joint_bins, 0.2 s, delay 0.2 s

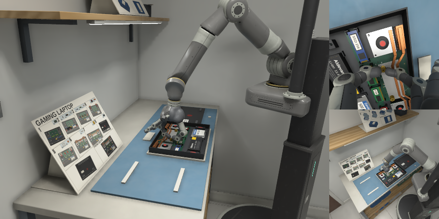R joints -64 47 -13 107 9 30 20, 389 420 45, 6 1 -100, 98 21 6, 7, tips 0 -18 158, 30 126 155, 0 12 160, -30 123 159. Torso joints 873. Base. Camera -390 1315 593, 64 -70 -32, -73 -68 2

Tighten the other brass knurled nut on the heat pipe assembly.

107 138 100 123 155 147 187 0 128 128 128 128 128 128 128 128 128 128 128 128 128 128 128 128
